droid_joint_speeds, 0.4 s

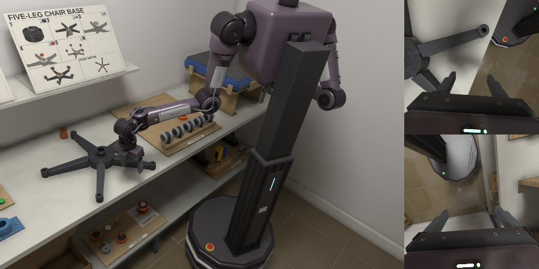R joints -41 2 -5 128 34 -87 46, 239 -244 176, 0 0 -100, 96 26 0, 110. L joints 3 1 86 82 32 -90 10, 78 570 88, 3 -13 -99, -79 -62 5, 74. Torso joints 900. Base. Camera -845 812 961, 70 -42 -58, -43 -89 13

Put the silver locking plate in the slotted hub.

[0.00, 0.00, 0.00, 0.00, 0.00, 0.00, 0.00, 0.00, -0.23, -0.30, -1.05, 0.29, -0.14, 0.17, -0.10, 0.33, 0.000, 0.000, 0.000, 0.000]
